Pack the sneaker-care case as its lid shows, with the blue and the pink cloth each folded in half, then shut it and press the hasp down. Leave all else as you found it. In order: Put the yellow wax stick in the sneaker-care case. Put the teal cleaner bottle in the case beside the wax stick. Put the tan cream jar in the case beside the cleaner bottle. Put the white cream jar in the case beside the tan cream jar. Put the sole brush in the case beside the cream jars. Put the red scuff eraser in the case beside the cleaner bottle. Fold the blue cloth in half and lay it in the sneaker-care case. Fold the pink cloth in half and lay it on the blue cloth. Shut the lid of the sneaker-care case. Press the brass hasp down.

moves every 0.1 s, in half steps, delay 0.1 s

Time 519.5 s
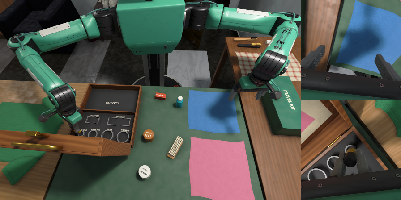C556 R398672331485596479419500559021e344612410 L595656356500600500400500497110e649617429

hold
hold
hold
R502514500502500499500
R502530500505500497500
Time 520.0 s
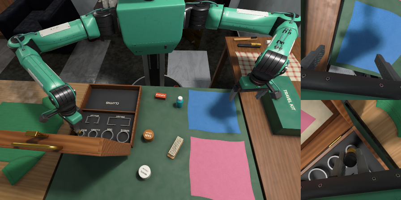C556 R398672331485597479419500559021e344612410 L595656356500600500400500497110e649617429

R502528500
R500516502
R500512502
R500514502
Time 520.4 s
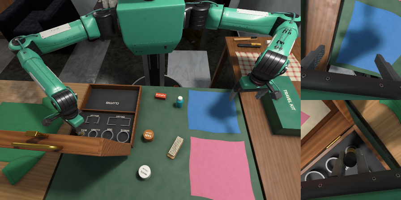C556 R398677330486597481419500559021e345614409 L595656356500600500400500497110e649617429

R500516502
R500516502
R500512502
hold
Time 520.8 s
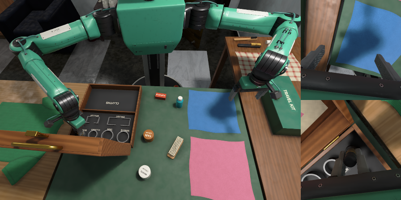C556 R398681330486597481419500559021e345615409 L595656356500600500400500497110e649617430

R500500502
hold
hold
R500500502500500500513
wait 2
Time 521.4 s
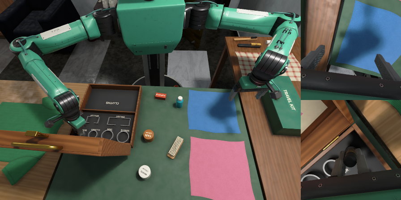C556 R398681330486597481419500559025e345616409 L595656356500600500400500497110e649617429

hold
hold
hold
hold
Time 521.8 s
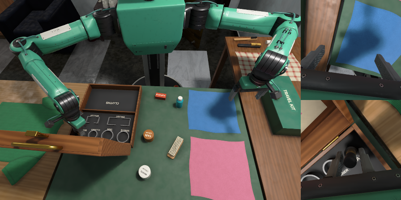C556 R398682330486597481419500559034e345616409 L595656356500600500400500497110e649617429

R500476502
R502450500
R508414502e502466499
R521398507500500500503
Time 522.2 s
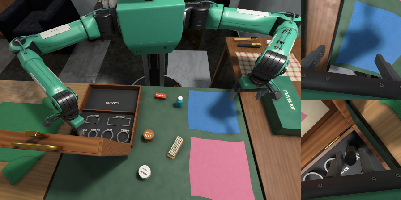C556 R398677330486597480419500559034e345614409 L595656356500600500400500497110e649617429

R557412520502498499500
R595446533505494497503
R618474539507492498500
R626492541507492498503
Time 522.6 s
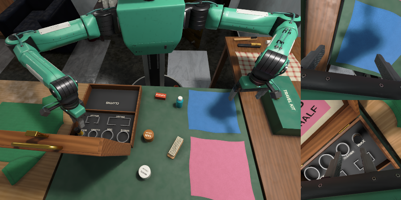C556 R409660334487597482418500557040e348608405 L595656356500600500400500497110e649617429

R627500543507494496500e558486432
R629500543507494496503e562486431
R627498543505494495500e570486431
R627500543505492495503
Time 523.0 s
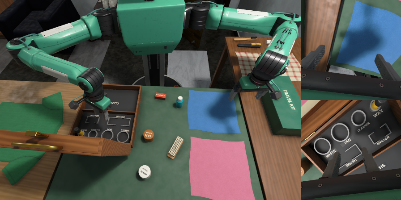C556 R432659341490598485416499554046e359605392 L595656356500600500400500497110e649617429

R626500543505492495500
R627498543507492496500
R627498543507494496500
R626498543505494495505e606494443
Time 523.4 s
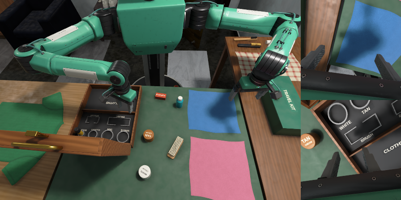C556 R462659350493599489413499549049e376603378 L595656356500600500400500497110e649617429

R625500545505492495500e609494450
R625498545505492495503e616496456
R625500545505492495500e618502463
R626498543505492495503e622502470
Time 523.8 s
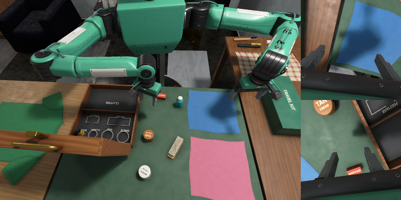C556 R488659359496600493410499544057e399602367 L595656356500600500400500497110e649617430

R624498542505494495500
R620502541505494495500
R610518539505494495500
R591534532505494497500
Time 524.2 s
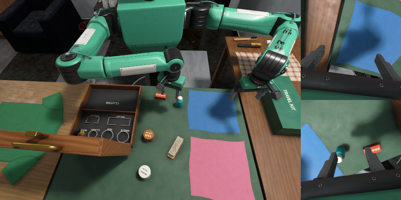C556 R515660367498600497408499540060e424603362 L595656356500600500400500497110e649617429

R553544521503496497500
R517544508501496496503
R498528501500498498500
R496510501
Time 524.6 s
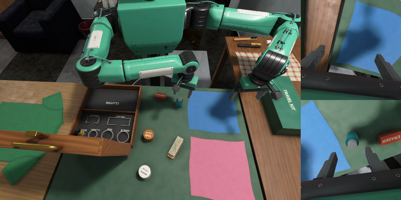C556 R527668371500600500407500537063e436608361 L596656356500600500400500497110e649617429

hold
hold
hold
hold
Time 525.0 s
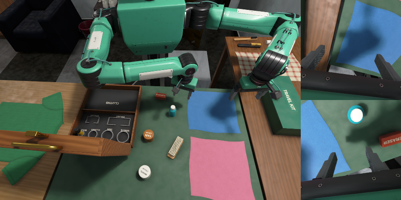C556 R527669371500600500407500536063e436609361 L595656356500600500400500497110e649617429

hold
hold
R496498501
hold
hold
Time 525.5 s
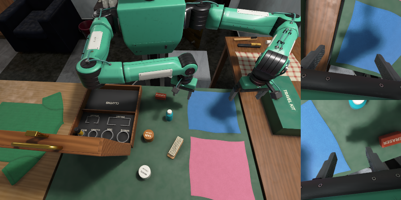C556 R527669371500600500407500536063e436609361 L595656356500600500400500497110e649617429

hold
R496482499
R492466492
R469468466
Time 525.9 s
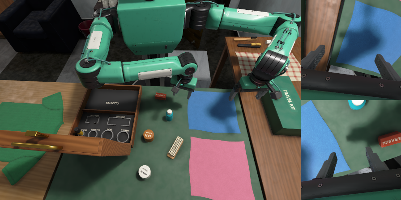C556 R527667371500600500407500536063e436609361 L595656356500600500400500497110e649617429

R445486437
R433502420
R436510423
R453520446
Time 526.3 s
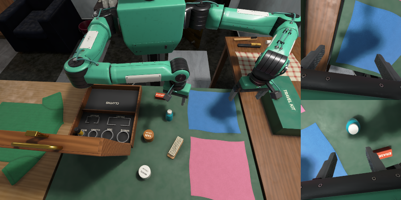C556 R518665360500600500407500536063e426607361 L595656356500600500400500497110e649617429

R472524471
R488518489
hold
hold
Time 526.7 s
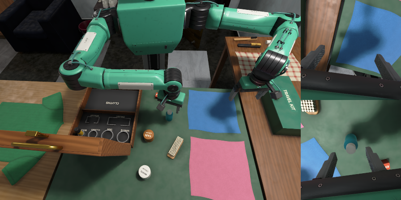C556 R511669352500600500407500536063e420610361 L595656356500600500400500497110e649617430

R498498501
R498500501
R496514499
R495530497
R494548499
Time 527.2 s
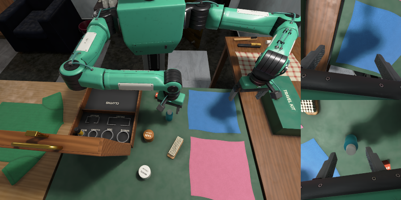C556 R511671351500600500407500536063e420611361 L595656356500600500400500497110e649617429

R496556501
R498552501
R500538502
R500520502
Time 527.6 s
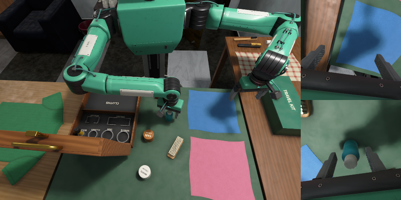C556 R511682351500600500407500536063e420617361 L595656356500600500400500497110e649617429

hold
hold
R498496501500500500468
hold
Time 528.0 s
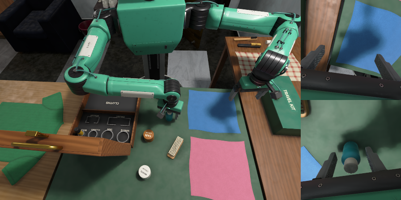C556 R511684351500600500407500536063e420618361 L595656356500600500400500497110e649617429

R498498501
hold
hold
R500498502498500500495
hold
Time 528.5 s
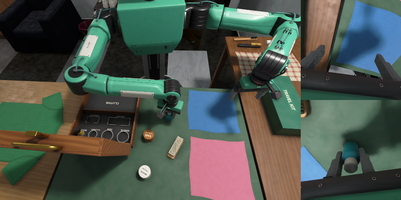C556 R511684351500600500407500536034e420618361 L595656356500600500400500497110e649617429

hold
hold
R494478501
R488454499
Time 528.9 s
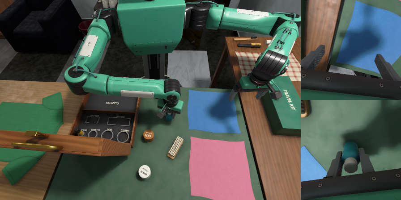C556 R511683351500600500407500536034e420618361 L595656356500600500400500497110e649617429

R474424496e474456504
R456410494502498500500e463448508
R424424484500494500500
R395456477500490500500
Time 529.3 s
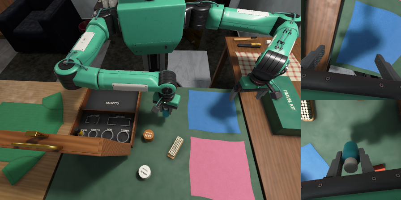C556 R505668350500600500406500535034e415610362 L595656356500600500400500497110e649617429

R377482472500490500500
R377494474502490500500
R375498474502490500500
R375498474500488502500
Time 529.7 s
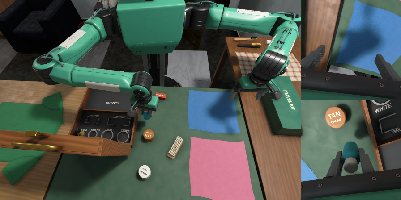C556 R480665344501600500404501528034e394608368 L595656356500600500400500497110e649617429

R375498474500490502500
R373500473500490502500e413504553
R375500472500490500500e421502555
R375498472500490500500e427502556
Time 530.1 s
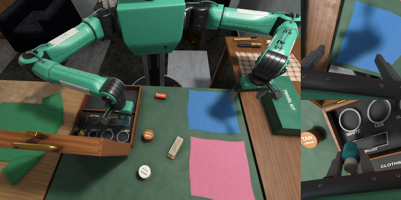C556 R454665338500600500402500521034e374610378 L595656356500600500400500497110e649617430

R375498474500490500500e433506558
R375502474500490502500e442508554
R384516476500492502500e451516548
R396528477500494500500e464514539
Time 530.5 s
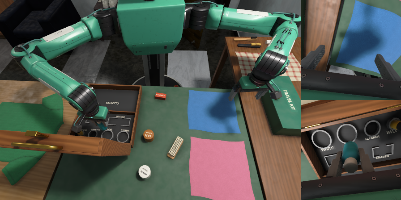C556 R429665333501600500401501513034e359611391 L595656356500600500400500497110e649617430

R421534485500496500500 Le497498495
R449526490
R478512497
hold
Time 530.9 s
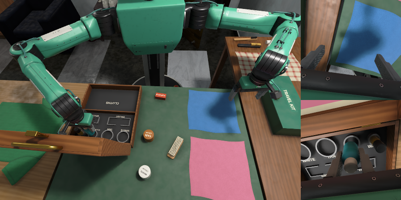C556 R414672329501600500401501511034e353613398 L595656356500600500400500497110e649616430

R500498502
hold
R500500502
R503512505498500501500
R505524505496500501500
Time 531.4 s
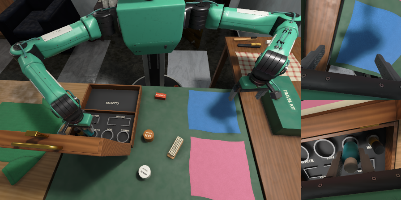C556 R414672329501600500401501511034e352613398 L595656356500600500400500497110e649617430

R503524505496500501500
R499514504
R500512502
R500514502
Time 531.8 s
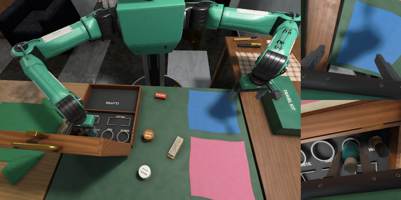C556 R414677330500600498401500511034e352615399 L595656356500600500400500497110e649617430

R500518502
R500516502
R500510502
R500504502
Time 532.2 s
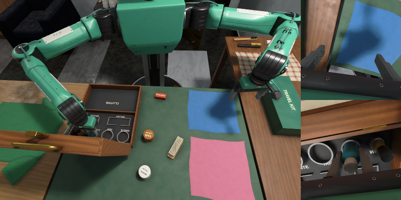C556 R414681330500600498401500511034e352616398 L595656356500600500400500497110e649617430

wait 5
R501498502
hold
hold
R501498502500500500514
hold
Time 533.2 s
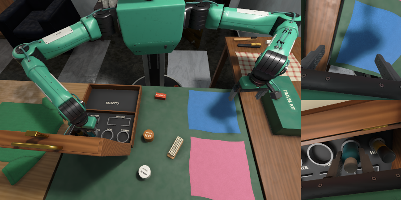C556 R414681330500600498401500511034e352617398 L595656356500600500400500497110e649617430

hold
hold
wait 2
R500474502
R503454511
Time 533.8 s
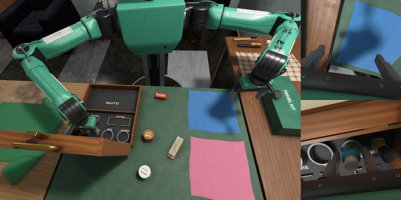C556 R415681330500600498401500511048e352617398 L595656356500600500400500497110e649617430

R517454549
R531472592500500500503
R544486617
R557492613502500499508
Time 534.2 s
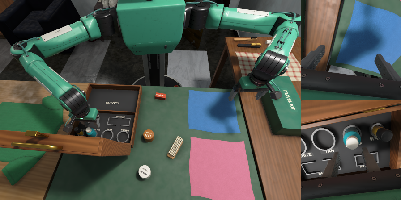C556 R418674339499600497401500511048e349614402 L595656356500600500400500497110e649617430

R586498572e524498467
R608500520502500499513e559492426
R615502466 Le499504496
R607500431502500500507
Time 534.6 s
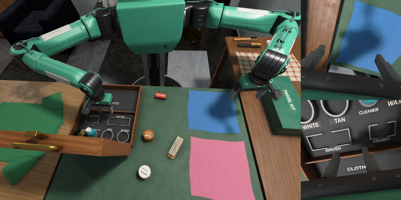C556 R431673354500600498401500511049e353614397 L595655356500600500400500497110e649616430

R603496414
R599502415500500500505
R604500418
R610498428500498498506
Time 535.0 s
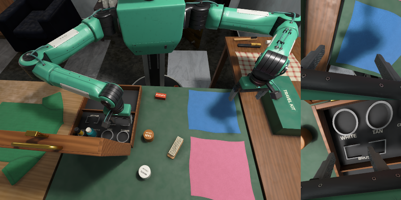C556 R453673340499600500401499511070e374613378 L595656356500600500400500497110e649617430

R619498450
R615502476
R582518493
R539532499
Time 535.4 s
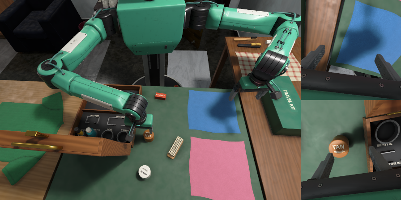C556 R480673326500600501401500511076e397614366 L595656356500600500400500497110e649617430

R506526499
hold
hold
hold
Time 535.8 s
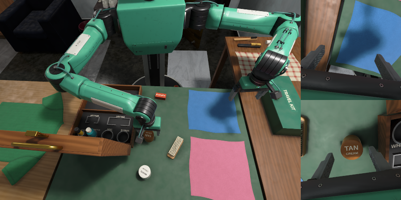C556 R485678326500600500401500511076e402617365 L595656356500600500400500497110e649617430

R496514501
R494530499
R494536499
R496530499
